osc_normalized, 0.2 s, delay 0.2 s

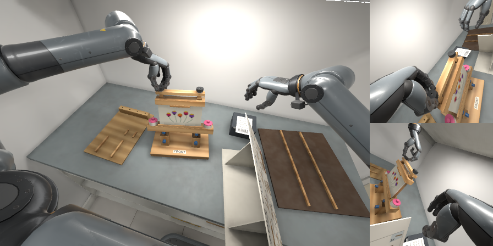R 624 -95 298, 15 21 -97, 58 77 26, 34, tips 17 22 123, 26 72 125, 6 73 125, -15 72 121. L 571 257 328, -18 -3 -98, -92 37 16, 18, tips 17 -31 123, 25 -66 124, 6 -64 124, -13 -40 60. Base. Head 17 49. Camera 124 23 685, 63 19 -75, 29 -96 0

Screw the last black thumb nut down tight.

[0.000, 0.000, 0.000, 0.000, 0.000, 0.000, 0.28, 0.000, 0.000, 0.000, 0.000, 0.000, 0.000, 0.000, 0.000, 0.000, 0.000, 0.000, 0.000, -0.002, 0.002, -0.001, -0.105, -0.025, -0.588, 0.94, 0.000, 0.000, 0.000, 0.000, 0.000, 0.000, 0.000, 0.000, 0.000, 0.000, -0.006, -0.007, 0.000, 0.000, 0.000, 0.000, 0.000]
